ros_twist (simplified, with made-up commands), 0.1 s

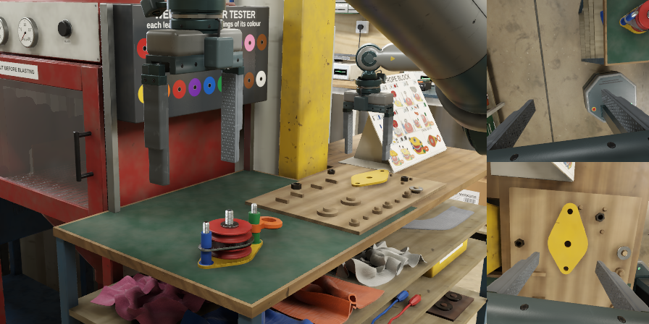R 586 -518 96, -3 -3 -100, -99 14 3, 108. L 408 417 283, 0 0 -100, 0 -100 0, 128. Base. Camera -68 985 474, 56 -79 -25, -81 -58 2

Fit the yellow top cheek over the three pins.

right_twist: {linear: {x: 0.000, y: -0.016, z: -0.074}, angular: {x: 0.00, y: 0.00, z: 0.00}}
right_gripper: {position: 0.108}
left_twist: {linear: {x: 0.001, y: -0.004, z: 0.001}, angular: {x: 0.00, y: 0.00, z: 0.00}}
left_gripper: {position: 0.128}
cmd_vel: {linear: {x: 0.000, y: 0.000}, angular: {z: 0.00}}
